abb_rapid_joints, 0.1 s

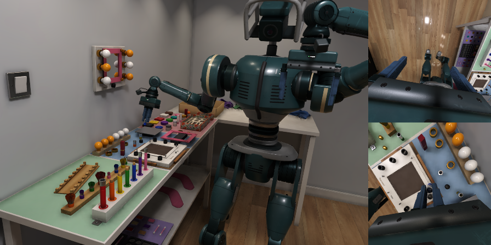R joints -51 19 91 105 73 -100 -51, 6 -616 155, 33 -3 -94, -13 -99 -1, 14. L joints 133 43 -102 107 -56 98 -117, 379 173 438, 0 0 -100, 0 -100 0, 110. Torso joints 457. Base. Camera 1166 226 556, -85 -45 -27, -48 88 5
T_ROB_R: MoveAbsJ [-51.4,18.7,91.3,104.7,72.9,-100.1,-51.1], vmax, fine, tool0;
T_ROB_R: g_MoveTo 14.2;
T_ROB_L: MoveAbsJ [132.9,43.2,-102.5,106.7,-55.6,98.2,-117.4], vmax, fine, tool0;
T_ROB_L: g_MoveTo 110.0;
Set_torso [457.4];
Set_base [0.0,0.0,0.0];

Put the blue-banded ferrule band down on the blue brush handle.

T_ROB_R: MoveAbsJ [-49.8,23.5,87.3,108.2,75.0,-101.3,-49.1], vmax, fine, tool0;
T_ROB_R: g_MoveTo 0.0;
T_ROB_L: MoveAbsJ [133.0,43.2,-102.4,106.5,-55.5,98.3,-117.5], vmax, fine, tool0;
Set_torso [456.6];
Set_base [0.2,0.0,0.0];
